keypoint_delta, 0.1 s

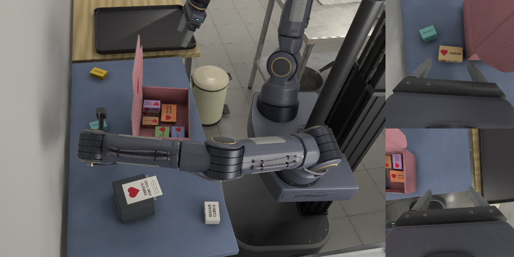R 16 752 1141, -34 94 -6, -16 0 99, 91. L -182 853 689, 5 77 64, 100 0 -7, 90. Base. Camera 926, 5 74 67, 100 -7 0

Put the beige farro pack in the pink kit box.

R500500500 L501503503499502499499501499 B500500500
